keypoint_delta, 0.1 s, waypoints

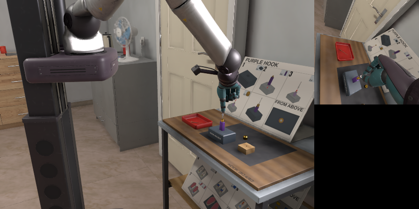R 239 323 904, 4 100 8, 31 -9 95, 0, tips 15 39 124, 16 53 125, 6 44 71, -10 40 63, -21 39 57. Base. Camera 461, -1 32 95, 100 3 0

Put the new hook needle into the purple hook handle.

R500503499500499501500499501t500503499i500497499m500500499r500500500l500501500 B499500500
